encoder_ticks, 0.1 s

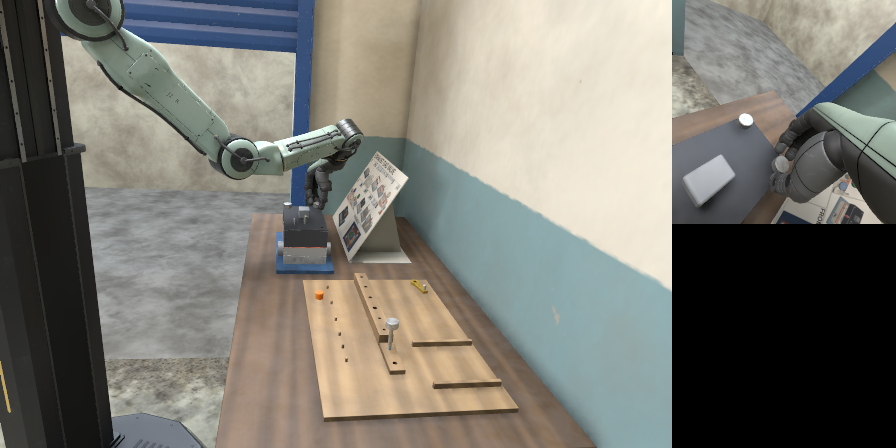R joints -49 39 64 37 -96 -76, 394 553 941, 0 0 -100, -66 75 0, 31, tips 19 31 148, 31 80 150, 8 81 150, -13 48 79. Torso joints 703. Base. Camera 748 -782 1343, -20 92 -32, 97 23 7
1489,2495,2779,2469,952,1186,31,19,31,148,31,80,150,8,81,150,-13,48,79,703,0,0,2048

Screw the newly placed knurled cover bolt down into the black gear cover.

1489,2496,2777,2469,953,1187,23,19,35,148,31,76,150,8,76,150,-13,48,79,703,0,0,2048
